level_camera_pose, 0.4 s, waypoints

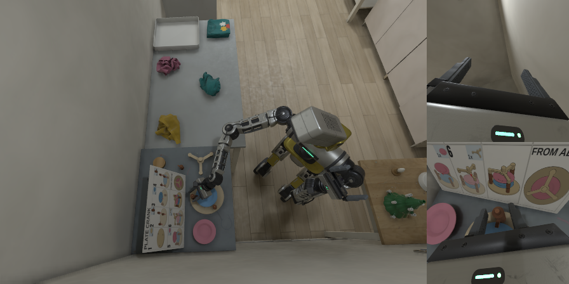R -156 1285 179, -66 67 -34, -45 0 89, 46. L 487 792 156, 35 -93 -11, 48 28 -83, 110. Base. Camera 2233, -2 93 37, 100 3 0
R461821295434567466455500589046 L622698289535407489548528417110 B500500500

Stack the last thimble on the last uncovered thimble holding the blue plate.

R462813298434567466454500589046
